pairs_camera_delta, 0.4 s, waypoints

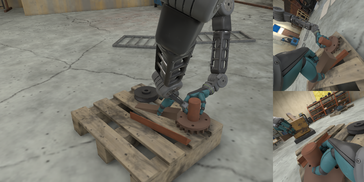R 266 94 1040, -19 85 -49, -97 -8 23, 47, tips 15 16 124, 24 78 125, 6 78 125, -11 43 56. L 99 69 857, -31 69 65, -57 42 -71, 30, tips 17 -23 125, 23 -68 125, 6 -67 125, -10 -43 56. Base. Camera 780, -4 -88 -48

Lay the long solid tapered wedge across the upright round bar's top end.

R: position x=+0 y=-1 z=+3 rotation rx=+0.0 ry=-0.1 rz=-0.1 grip=-15 thumb thumb_x=+0 thumb_y=+26 thumb_z=-6 index index_x=-1 index_y=-13 index_z=-2 middle middle_x=+0 middle_y=-15 middle_z=-4 ring ring_x=+0 ring_y=+0 ring_z=+0 | L: position x=+78 y=-45 z=+53 rotation rx=+0.0 ry=-10.6 rz=-6.3 grip=-15 thumb thumb_x=-3 thumb_y=-32 thumb_z=-12 index index_x=+0 index_y=+12 index_z=-3 middle middle_x=-1 middle_y=+20 middle_z=-9 ring ring_x=+0 ring_y=+1 ring_z=+0 | base forward=+0 left=+0 turn_left=+0.0
